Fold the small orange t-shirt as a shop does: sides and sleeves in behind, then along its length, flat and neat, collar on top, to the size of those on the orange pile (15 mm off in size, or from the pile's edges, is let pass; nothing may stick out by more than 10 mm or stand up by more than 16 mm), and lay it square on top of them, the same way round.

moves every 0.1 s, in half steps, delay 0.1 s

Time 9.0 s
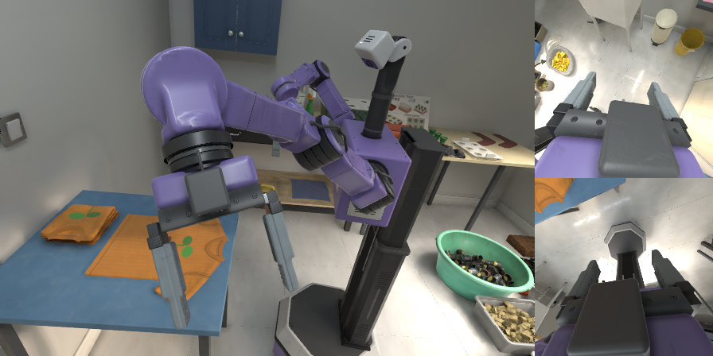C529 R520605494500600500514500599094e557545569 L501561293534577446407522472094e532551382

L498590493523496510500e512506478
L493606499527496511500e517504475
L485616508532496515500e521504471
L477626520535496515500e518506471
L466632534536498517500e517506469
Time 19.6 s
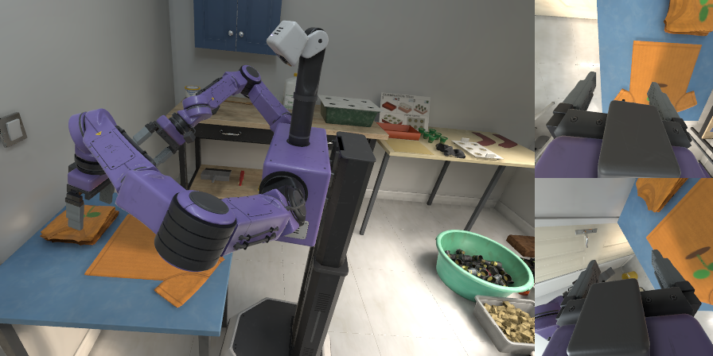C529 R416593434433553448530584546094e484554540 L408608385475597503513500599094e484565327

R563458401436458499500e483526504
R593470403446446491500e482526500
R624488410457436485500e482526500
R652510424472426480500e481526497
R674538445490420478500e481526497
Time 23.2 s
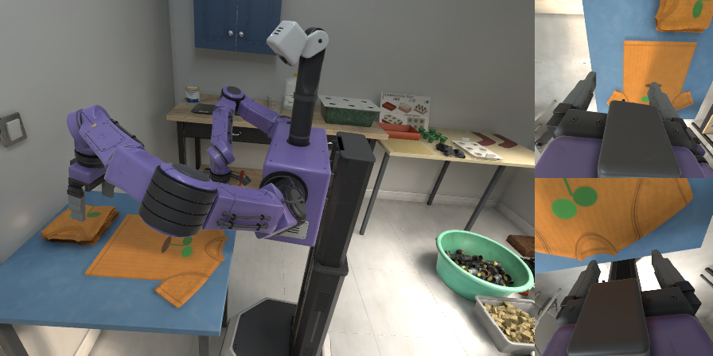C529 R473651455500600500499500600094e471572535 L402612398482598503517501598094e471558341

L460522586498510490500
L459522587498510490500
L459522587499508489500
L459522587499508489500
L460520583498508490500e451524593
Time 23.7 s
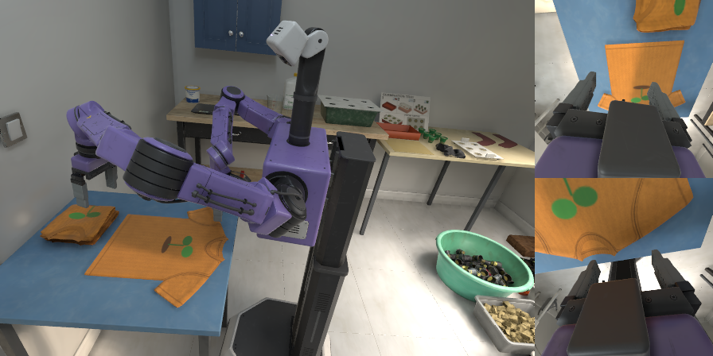C529 R473651455500600500499500600094e471572535 L393617418491600502524501597094e459558362

L463520577498508490500
L467518570500508492500
L469516561498506493500
L474512552500506494500
L481510542498504496500
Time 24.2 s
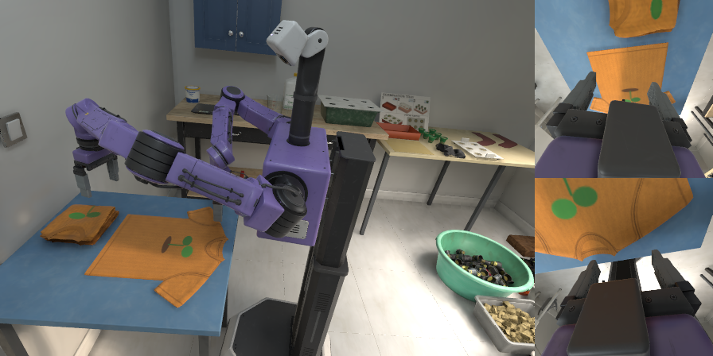C529 R473651455500600500499500600094e471572535 L386621434499600500530500596094e451565382

L490506526
L495502512
hold
hold
hold
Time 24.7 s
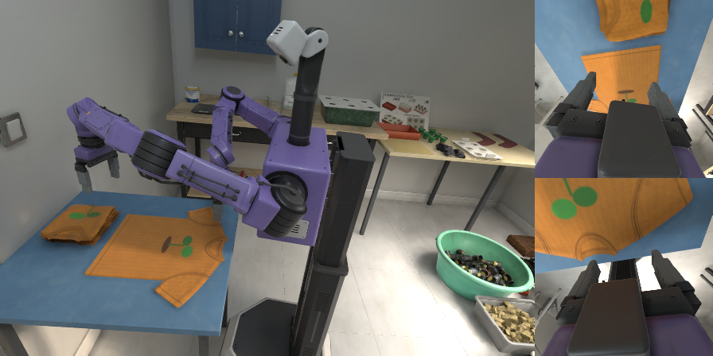C529 R473651455500600500499500600094e471572535 L384622438500600500531500595094e450567387

R500500500500500500460 L500502500500506500460
R500502500500500500460 L500504503500510500460
R500504500500500500460 L502508504500516500460
R500504500500500500478 L503508506500518500480
R500504500 L503510506500522500500
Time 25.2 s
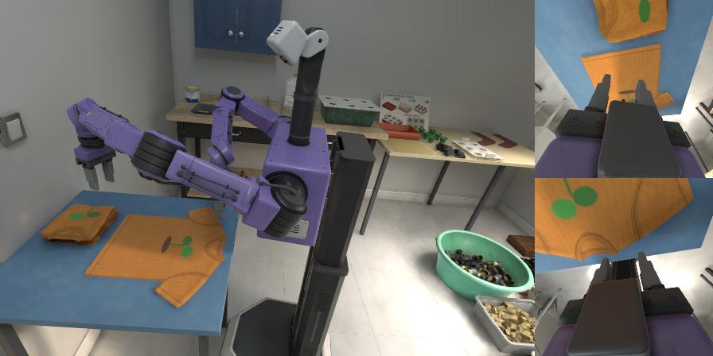C529 R473652455500600500499500600037e471573535 L384623439500600500537500593036e450568387

R500504500 L503512506500522500500
R500504500 L502514507500524500500
R500504500 L502514507500526500500
R500506500 L503516508500530500500e496516496
R500506500 L503516508500532500500
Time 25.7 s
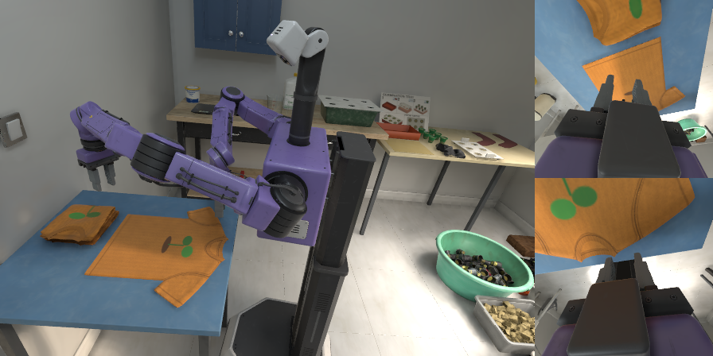C529 R473653455500600500499500600036e471573535 L385625440500600500553500584036e450569387

R500508500 L503518508501532499500
R500508500 L503518508501534499500
R500508500 L503518508500536500500
R500508500 L505520510500538500500
R500508500 L503520511500538500500
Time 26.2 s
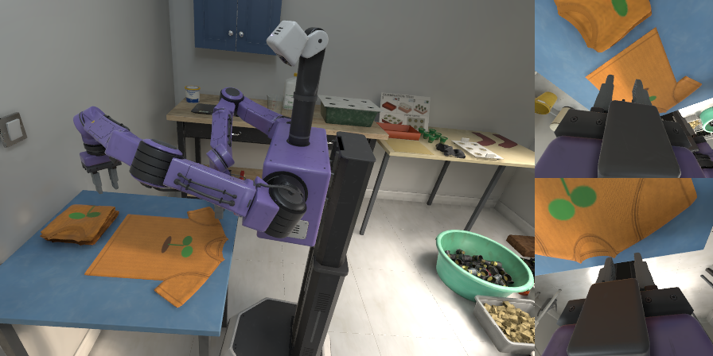C529 R473654455500600500499500600036e470574535 L386629442500600500574500568036e449573387

R501508499 L503522511500538500500
R501508499 L502522510501540501500
R500510500 L503524508501542501500e493520496
R500510500 L503524508500544500500e494524497
R499510499 L503526508500544500500
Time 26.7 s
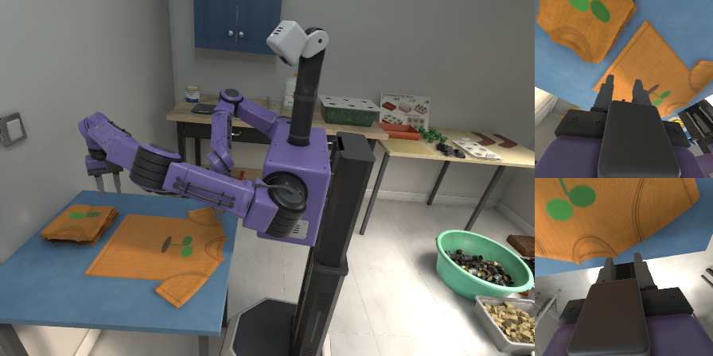C529 R473656455500600500499500600036e470575534 L386634444500600500591500542036e447576386

R500510500 L502526510500544500500
R500512500 L502526510500544500500
R500512500 L503526511500544500500
R500512500e497512500 L502528510500546500500
R500512500e497512500 L502528510500546500500
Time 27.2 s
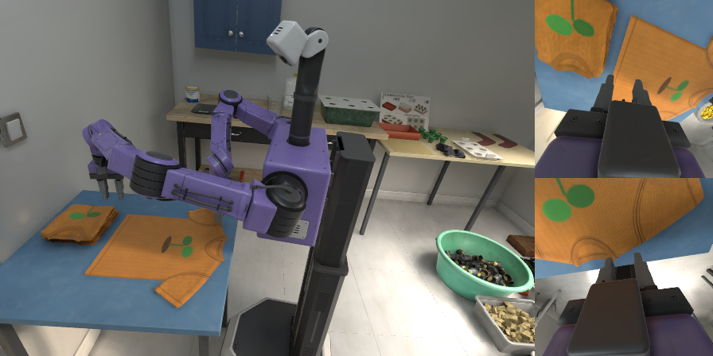C529 R473659455500600500499500600036e469576534 L387640446500600500600500509036e446581387

R500512500499500501500e497514500 L502530507500546500500
R500512500 L502528510500546500500
R500512500 L502530507500546500500
R500512500 L500528508500546500500e499524504
R500512500 L502530507500546500500e497528503
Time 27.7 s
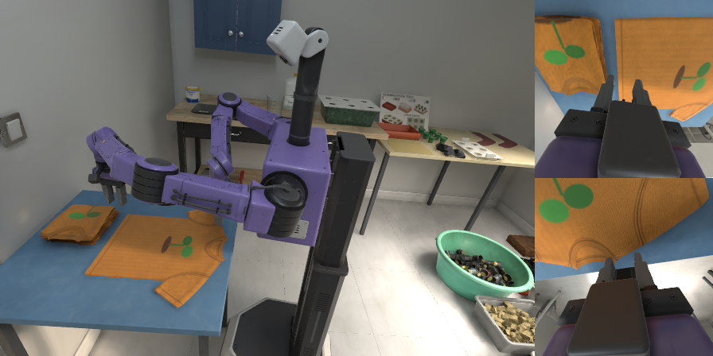C529 R473661455500600500498500600036e468579534 L387647448500600500597499474036e446585389

R500512500 L500530508500546500500
R500512500 L502530507500546500500
R500512500 L500528508501544501500
R501514501 L502530507500544500500
R500514500 L500530506500544500500
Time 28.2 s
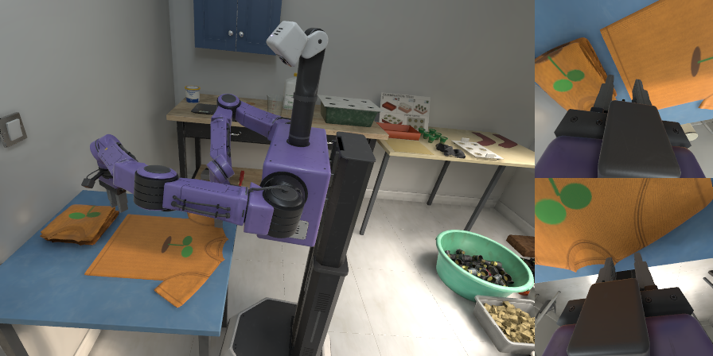C529 R473664455500600500499500600036e468580533 L387653450500600500582500442036e445591390

R500512500 L500530506500542500500
R500512500 L499530507500542500500
R500512500e497504500 L497528506500540500500e500526506
R500514500e497510497 L500528506500540500500
R501512499e497512494 L500528506500538500500
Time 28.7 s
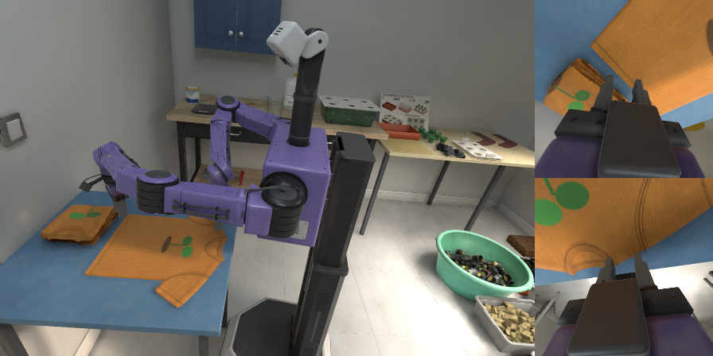C529 R472667455500600500499500600036e467582533 L387660451501600500559499419036e446596392

R501512499 L499528504500536500500
R500510500 L499526504501536501500
R500512500 L499524504501534501500
R500510500 L499522504500532500500
R501510499 L499522504500530500500
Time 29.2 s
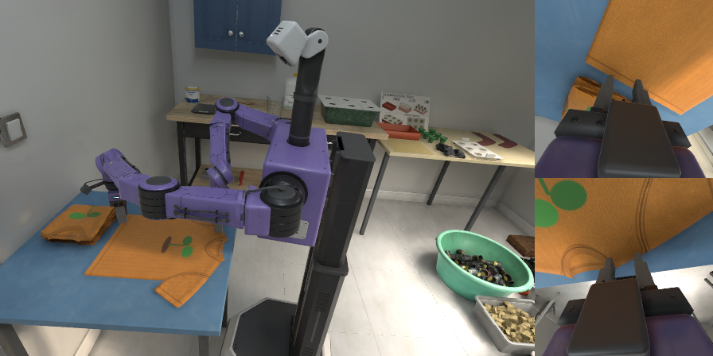C529 R472670455500600500499500600036e467584533 L387665452500600500537500407036e446599393

R500510500 L500522503500530500500
R501510501 L500522503500528500500
R501508501 L499518501500526500500
R500508500 L499516501500522500500
R500506500 L500516503500520500500
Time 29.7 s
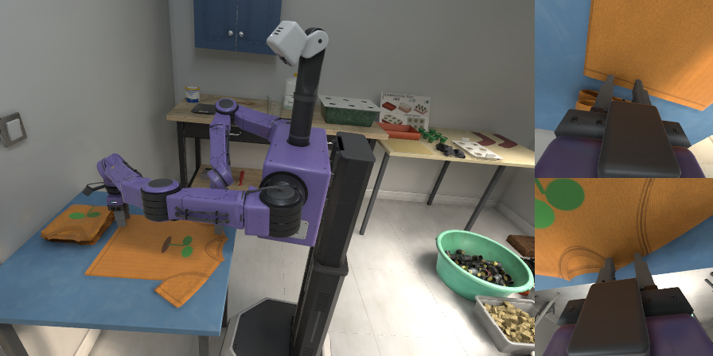C529 R473672455500600500499500600036e467585532 L387670453501600500513499401036e446602396

R500506500 L500514503500518500500
R500504500 L500512503500516500500
R500504500 L499506501
hold
hold
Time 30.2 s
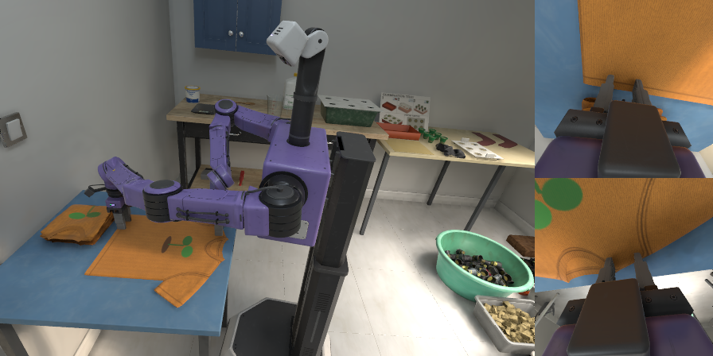C529 R473673455500600500499500600036e466585532 L387673453501600499502499400036e447603397

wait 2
R500502500 L500504500
R500504500 L500506500
R500506500 L500508500
R500506500 L500508500
R500506500 L501508499
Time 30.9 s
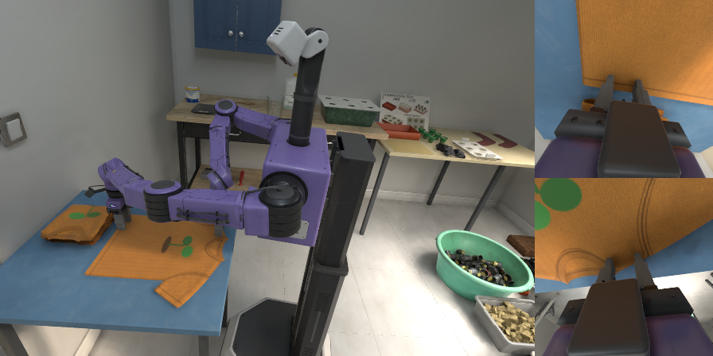C529 R473674455500600500499500600036e466586532 L387674453501600499502499400036e447604397

R500506500 L501508499
R500506500 L500508500
R500506500 L500508500
R500506500
R500508500
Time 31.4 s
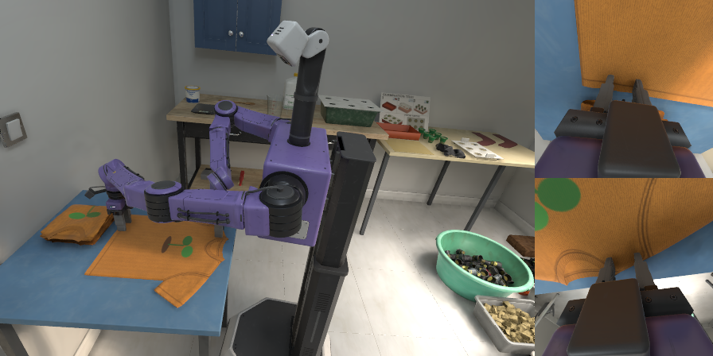C529 R473675455499600499499501600036e466586531 L387675453500600500502500400036e447604397

L500506500500502500500
R500506500
hold
R500504500
hold
hold
hold
R500506500
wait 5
R500506500501498499497 L501508499500500500497
hold
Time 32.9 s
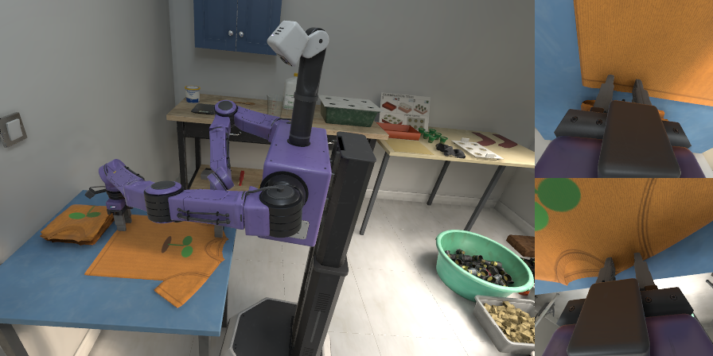C529 R473675455499600499499501600036e466586531 L387675453500600500501500400036e447604397

R500504500 L501506499499500499497
R501504501500500500497
L500506500499500499497
R500506503500500500497
L500508500500500500497
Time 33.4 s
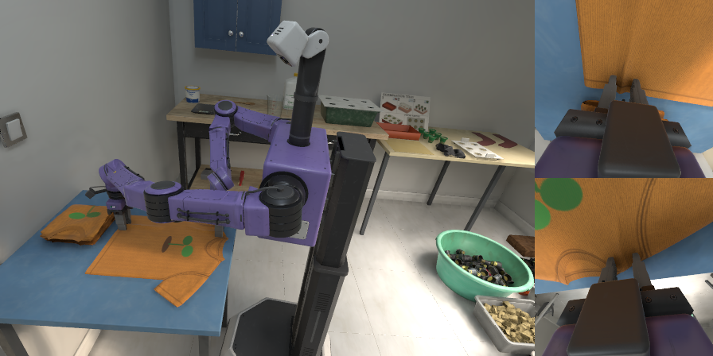C529 R473675454499600499498501600028e466586531 L387675453500600500501500400028e447604397

R499506501501500499497
L499506499500500500497
R499506501501500499497
L499508499499500499497
R499506501500500500497
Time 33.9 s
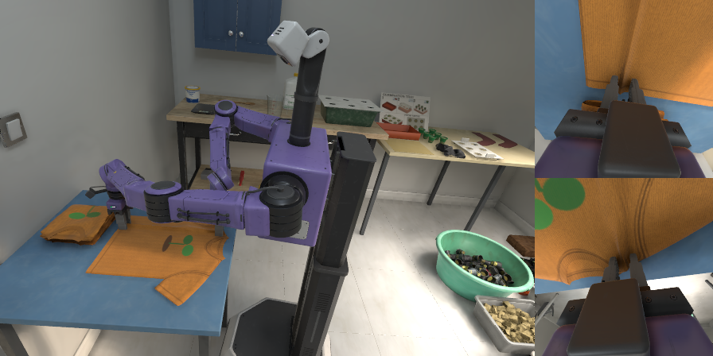C529 R473675454500600500498500600022e466586531 L387675453500600500501500400019e447604397

L500508500499500499497
R499506501500500500497
L500506497501500499497
R499506501503500500497
L500508497500500500497
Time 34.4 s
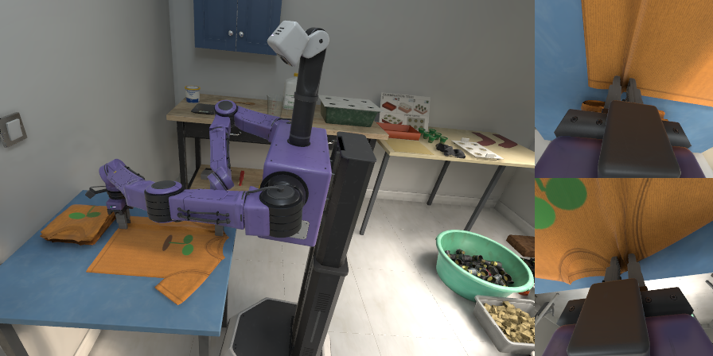C529 R473675454499600499498501600015e466586531 L387675453500600500501500400014e447604397

R499504501501500499497
L500506500499500499497
R500506503500500500497
L500508500499500499497
R501506501500500500497
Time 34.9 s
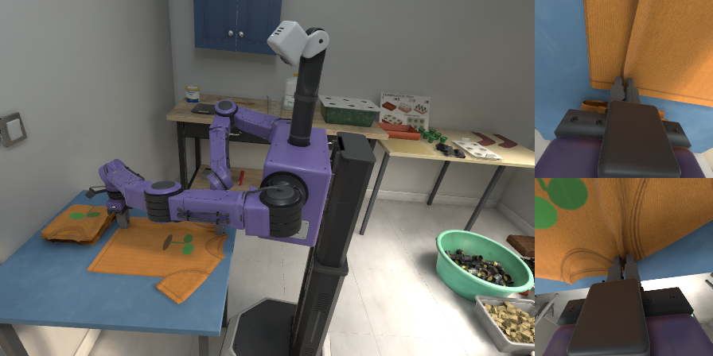C529 R473675454499600500498500600010e466586531 L387675453500600500501500400005e447604397

R500506500501500499500
R499506501501500499497
L499506499
L499506499500500500507
R499504501
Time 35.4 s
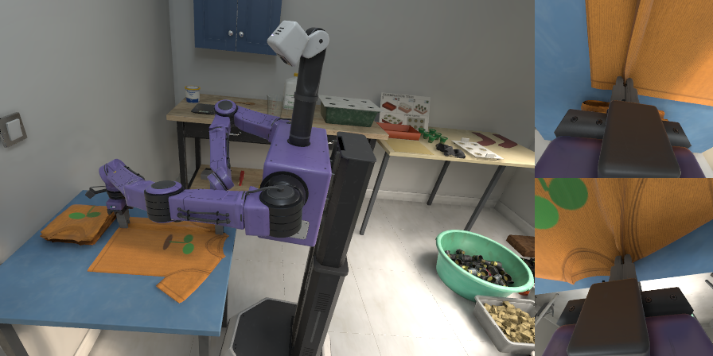C529 R473675454499600500498500600003e466586531 L387675453500600500501500400005e447604397

hold
R500506500500500500507 L499508499
hold
R500504500500500500507
hold
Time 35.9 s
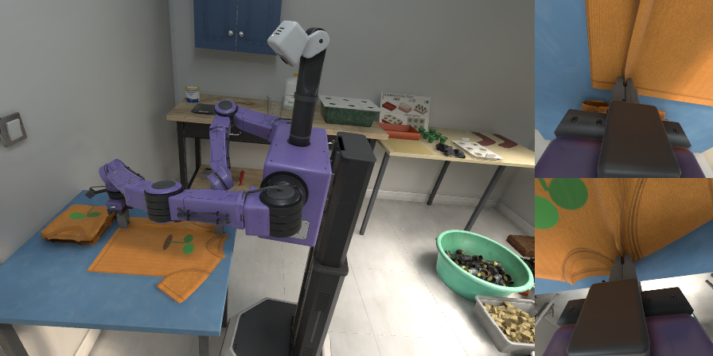C529 R473675454499600500498500600004e466586531 L387675453500600500501500400005e447604397

R499506501
L500506497
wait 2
L499508499
R500504500
hold
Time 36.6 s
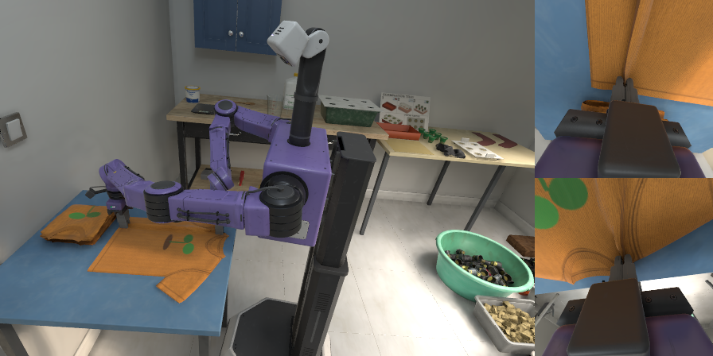C529 R473675454499600500498500600004e466586531 L387675453500600500501500400005e447604397

L499506499
R499506501
hold
hold
R500506500501500499490 L499506499500500500490
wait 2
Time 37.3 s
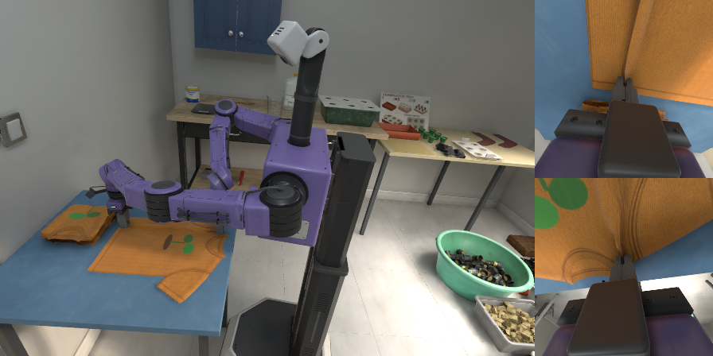C529 R473675454499600500498500600003e466586531 L387675453500600500501500400004e447604397

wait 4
R499498501 L500500497
R500492500 L500494497
R500484500 L500486497
R501478499 L500478497
R501474499 L500472497501498499500
